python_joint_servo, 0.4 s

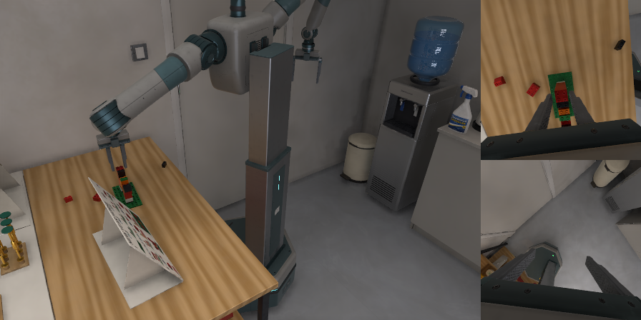R joints 35 145 -119 141 66 -18 73, -42 -537 326, 0 0 -100, -95 -31 0, 128. L joints 14 74 -45 117 -119 72 11, 389 468 139, 1 0 -100, -48 -88 0, 43. Torso joints 931. Base. Camera -821 1315 1030, 46 -71 -53, -84 -55 0
right.servo_j([0.616, 2.526, -2.073, 2.469, 1.154, -0.307, 1.272])
right.gripper.move(0.128)
left.servo_j([0.249, 1.298, -0.784, 2.043, -2.074, 1.250, 0.195])
left.gripper.move(0.043)
torso.move(0.931)
base.move(0.000, 0.000, 0.000)

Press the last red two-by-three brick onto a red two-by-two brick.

right.servo_j([0.616, 2.527, -2.073, 2.470, 1.154, -0.308, 1.272])
left.servo_j([0.292, 1.344, -0.776, 1.989, -1.982, 1.243, -0.110])
